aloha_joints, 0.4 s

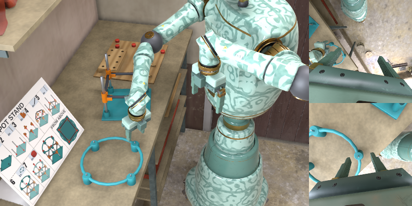R joints 79 -7 -97 54 -138 101 105, 501 29 83, 5 -17 -98, -95 -31 1, 58. L joints 148 60 -119 131 155 -108 111, 313 254 379, 0 0 -100, -23 97 0, 110. Torso joints 412. Base. Camera 807 1109 1228, -26 -71 -66, -93 37 -4
[2.587, 1.048, -2.086, 2.282, 2.714, -1.883, 1.942, 1.00, 1.375, -0.126, -1.701, 0.943, -2.401, 1.770, 1.826, 0.53, 0.412, 0.000, 0.000, 0.000]

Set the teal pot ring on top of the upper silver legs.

[2.586, 1.048, -2.085, 2.282, 2.713, -1.882, 1.941, 1.00, 1.347, -0.147, -1.700, 0.896, -2.407, 1.728, 1.806, 0.53, 0.412, 0.000, 0.000, -0.001]
